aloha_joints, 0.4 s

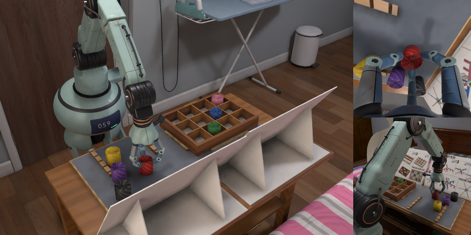R joints 8 26 97 2 48 6, 490 -69 72, 0 0 -100, 97 -25 0, 43, tips 0 -30 146, 27 15 146, -25 14 146. Torso joints 221. Base. Camera 1299 -524 869, -67 48 -56, 59 80 -1
[0.135, 0.447, 1.689, 0.031, 0.831, 0.103, 0.31, 0.000, -0.030, 0.146, 0.027, 0.015, 0.146, -0.025, 0.014, 0.146, 0.221, 0.000, 0.000, 0.000]

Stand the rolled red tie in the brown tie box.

[0.112, 0.350, 1.642, 0.022, 0.975, 0.134, 0.20, 0.000, -0.022, 0.144, 0.016, 0.009, 0.143, -0.016, 0.009, 0.143, 0.221, 0.000, 0.000, 0.000]
